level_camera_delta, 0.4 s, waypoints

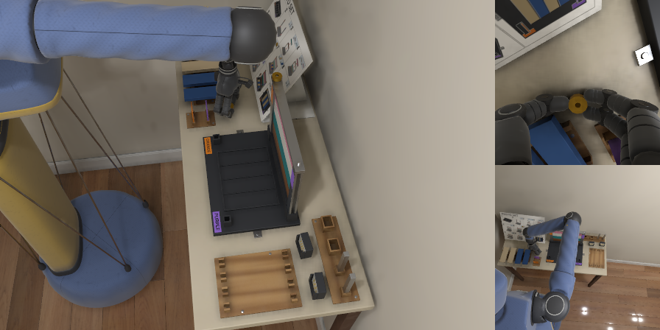R -60 1204 1116, 0 100 0, -38 0 -93, 21, tips 0 -24 158, 15 19 160, -15 19 160. Base. Camera 2066, 0 81 58, 100 0 0

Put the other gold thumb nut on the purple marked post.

R501469495500497500484t500506497i500495498m500495498
